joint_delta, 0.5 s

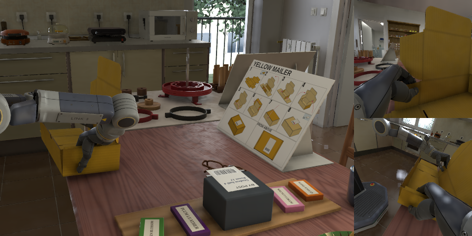R joints -2 51 -5 29 43 -101 -85, 496 -70 783, -37 0 -93, -11 99 5, 10, tips 15 42 123, 20 67 125, 4 68 123, -13 69 120, -28 68 109. L joints 15 12 11 68 82 -52 -53, 579 207 812, 43 -69 -59, -87 -14 -47, 0, tips 17 -41 124, 21 -55 126, 4 -50 123, -12 -49 122, -27 -50 109. Torso joints 581. Base. Camera 392 -1042 1219, 36 89 -30, 93 -37 1

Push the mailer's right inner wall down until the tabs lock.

R499462493564485506525490t503516493i501492498m500496500r500499501l500498500 L504501504498501499495501t495477490i498524488m501507496r500500500l500499500 T499 B500500500
